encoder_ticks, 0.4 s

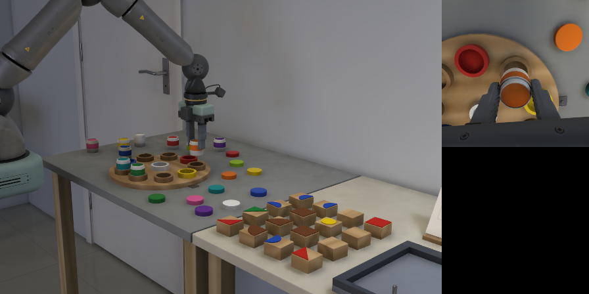R joints 23 37 -4 96 3 47 -29, 533 -239 92, 0 0 -100, 0 -100 0, 39. Torso joints 526. Camera -478 -1511 522, 63 73 -26, 75 -66 0
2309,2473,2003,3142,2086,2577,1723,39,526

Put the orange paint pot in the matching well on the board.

2311,2511,2006,3151,2089,2531,1721,29,526
